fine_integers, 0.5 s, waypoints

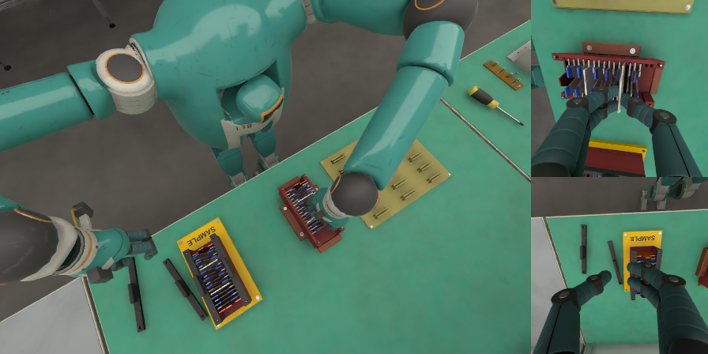R 341 -389 236, 0 0 -100, 0 100 0, 21, tips 0 -20 145, 12 18 147, -12 18 147. L 455 -3 106, -9 -1 -100, 100 0 -9, 0, tips 0 8 145, 12 -6 147, -12 -6 146. Base. Camera 500 -175 713, -32 17 -93, 53 85 -3
34148,-38923,23592,-24,-31384,2,2127,0,-1999,14541,1151,1838,14673,-1152,1838,14673,45519,-302,10574,-21780,-21824,1022,0,0,758,14484,1152,-557,14659,-1152,-591,14627,0,0,0

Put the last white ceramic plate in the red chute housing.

34147,-38926,23591,-24,-31383,3,2156,0,-1991,14496,1151,1897,14625,-1152,1898,14625,45553,-251,9273,-21820,-21849,1087,0,0,-1546,13119,1151,1407,13648,-1151,1267,13640,-9,-3,0
